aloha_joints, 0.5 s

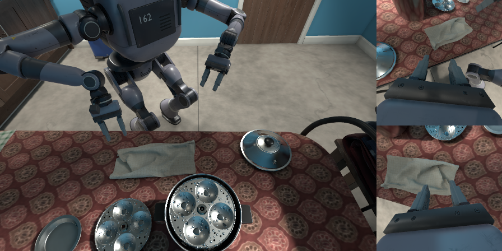R joints -3 92 -17 135 -131 65 77, 365 -395 657, 43 -15 -89, -36 -93 -2, 50. L joints 63 38 -71 106 83 -49 163, 458 16 709, 19 -74 -64, -97 -25 0, 50. Torso joints 142. Camera 873 -477 1211, -48 42 -77, 69 73 -3
[1.097, 0.655, -1.241, 1.842, 1.445, -0.847, 2.850, 0.53, -0.050, 1.599, -0.304, 2.348, -2.284, 1.137, 1.346, 0.53, 0.142]

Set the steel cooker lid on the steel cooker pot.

[0.982, 0.548, -1.030, 1.674, 1.167, -0.846, 3.012, 0.59, 0.266, 1.207, -0.317, 2.386, -2.331, 1.523, 1.086, 0.60, 0.142]
